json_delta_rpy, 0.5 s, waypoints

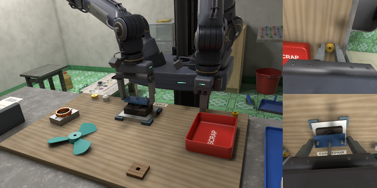R 457 -1 82, 0 1 -100, 0 -100 -1, 95. L 385 198 34, 2 -4 -100, -100 -1 -2, 24. Base. Camera 1042 335 386, -80 -44 -40, -44 89 -9

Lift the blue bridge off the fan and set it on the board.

{"right": {"position": {"x": 0.1, "y": 0.0, "z": 0.4}, "rotation": {"roll": 0.0, "pitch": -0.1, "yaw": -0.5}, "grip": 0.65}, "left": {"position": {"x": -0.9, "y": -0.1, "z": -0.7}, "rotation": {"roll": -0.1, "pitch": 0.1, "yaw": 0.1}, "grip": 0.33}, "base": {"forward": 0.3, "left": 0.2, "turn_left": 0.0}}
